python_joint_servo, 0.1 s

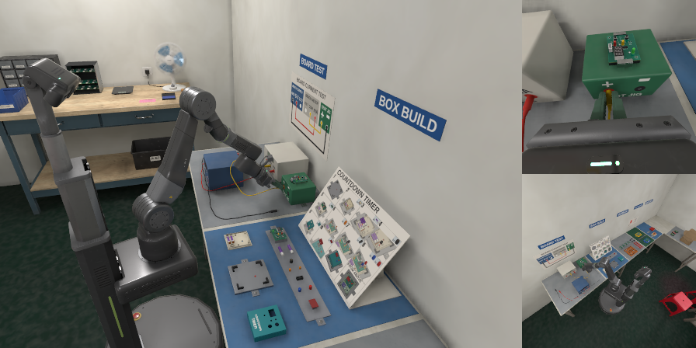R joints -8 38 91 101 -18 94, 653 30 902, 74 -20 -64, -26 -97 0, 11. Torso joints 409. Base. Camera -101 -1027 1715, 45 74 -50, 86 -52 1
arm.servo_j([-0.143, 0.657, 1.590, 1.759, -0.311, 1.638])
arm.gripper.move(0.011)
torso.move(0.409)
base.move(0.000, 0.000, 0.000)

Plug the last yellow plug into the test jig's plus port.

arm.servo_j([-0.143, 0.655, 1.592, 1.762, -0.312, 1.636])
arm.gripper.move(0.030)
